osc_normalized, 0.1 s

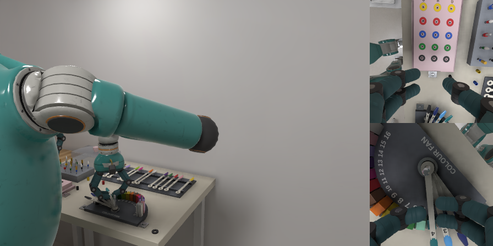R 311 -149 33, -2 -2 -100, -63 78 0, 10, tips 0 -14 130, 12 13 131, -12 13 131. L 331 79 143, 0 1 -100, 99 -16 0, 29, tips 0 24 146, 12 -22 147, -12 -22 147. Base. Camera -436 -586 474, 94 25 -23, 26 -96 1

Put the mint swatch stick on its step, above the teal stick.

[0.091, 0.057, 0.063, -0.003, 0.003, -0.128, 0.88, 0.000, 0.000, 0.000, 0.000, 0.000, 0.000, 0.000, -0.007, 0.000, 0.000, 0.000, 0.000, 0.000, 0.000, 0.000, 0.54, 0.000, 0.000, 0.000, 0.000, 0.000, 0.000, 0.000, 0.000, 0.000, 0.000, 0.000, 0.000]
